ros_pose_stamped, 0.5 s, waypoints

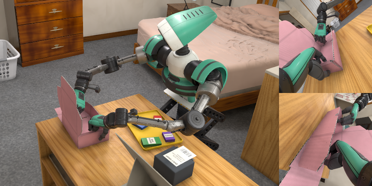R 706 -91 835, 61 -9 -79, 16 99 1, 0, tips 6 38 123, 18 47 121, 7 45 63, -10 44 55, -22 41 51. L 669 119 859, 10 -22 -97, -18 96 -24, 16, tips 11 -22 124, 17 -56 122, 6 -51 70, -11 -45 57, -22 -42 51. Base. Camera 1216 1119 1717, -53 -69 -49, -82 57 7
right_pose: {position: {x: 0.7056, y: -0.0906, z: 0.8354}, orientation: {x: 0.077, y: 0.942, z: -0.022, w: 0.324}}
right_gripper: {position: 0.0000}
right_thumb: {thumb_x: 0.0063, thumb_y: 0.0377, thumb_z: 0.1230}
right_index: {index_x: 0.0178, index_y: 0.0469, index_z: 0.1215}
right_middle: {middle_x: 0.0066, middle_y: 0.0453, middle_z: 0.0626}
right_ring: {ring_x: -0.0101, ring_y: 0.0436, ring_z: 0.0553}
right_little: {little_x: -0.0219, little_y: 0.0414, little_z: 0.0508}
left_pose: {position: {x: 0.6686, y: 0.1185, z: 0.8595}, orientation: {x: -0.094, y: 0.988, z: -0.116, w: 0.042}}
left_gripper: {position: 0.0161}
left_thumb: {thumb_x: 0.0114, thumb_y: -0.0223, thumb_z: 0.1240}
left_index: {index_x: 0.0172, index_y: -0.0563, index_z: 0.1219}
left_middle: {middle_x: 0.0057, middle_y: -0.0506, middle_z: 0.0699}
left_ring: {ring_x: -0.0106, ring_y: -0.0450, ring_z: 0.0573}
left_little: {little_x: -0.0221, little_y: -0.0421, little_z: 0.0509}
base: {forward: 0.0000, left: 0.0000, turn_left: 0.000}

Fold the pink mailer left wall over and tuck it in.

right_pose: {position: {x: 0.7061, y: -0.0899, z: 0.8237}, orientation: {x: 0.076, y: 0.943, z: -0.024, w: 0.322}}
right_thumb: {thumb_x: 0.0153, thumb_y: 0.0657, thumb_z: 0.1110}
right_index: {index_x: 0.0218, index_y: 0.0274, index_z: 0.1104}
right_middle: {middle_x: 0.0066, middle_y: 0.0451, middle_z: 0.0624}
right_ring: {ring_x: -0.0102, ring_y: 0.0436, ring_z: 0.0552}
right_little: {little_x: -0.0212, little_y: 0.0406, little_z: 0.0511}
left_pose: {position: {x: 0.6712, y: 0.1192, z: 0.8626}, orientation: {x: -0.103, y: 0.989, z: -0.096, w: 0.045}}
left_gripper: {position: 0.0180}
left_thumb: {thumb_x: 0.0109, thumb_y: -0.0205, thumb_z: 0.1244}
left_index: {index_x: 0.0171, index_y: -0.0579, index_z: 0.1225}
left_middle: {middle_x: 0.0057, middle_y: -0.0505, middle_z: 0.0691}
left_ring: {ring_x: -0.0105, ring_y: -0.0448, ring_z: 0.0580}
left_little: {little_x: -0.0218, little_y: -0.0422, little_z: 0.0509}
base: {forward: 0.0001, left: 0.0000, turn_left: 0.000}
